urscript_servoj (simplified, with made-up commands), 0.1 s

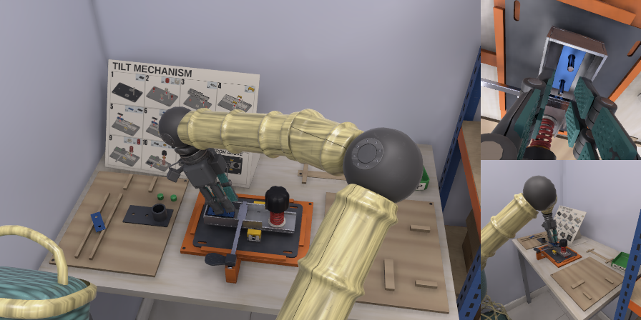R joints 136 28 52 107 -63 -90 -25, 669 -145 81, -4 -37 -93, 100 -8 -1, 25. Torso joints 425. Camera -174 -304 967, 74 10 -66, 10 -99 -4
servoj([2.3694, 0.4846, 0.9142, 1.8682, -1.0937, -1.5723, -0.4381])
rq_move(198)
set_torso([0.425])

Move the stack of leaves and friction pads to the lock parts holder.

servoj([2.3599, 0.4568, 0.9006, 1.8653, -1.1062, -1.5896, -0.4281])
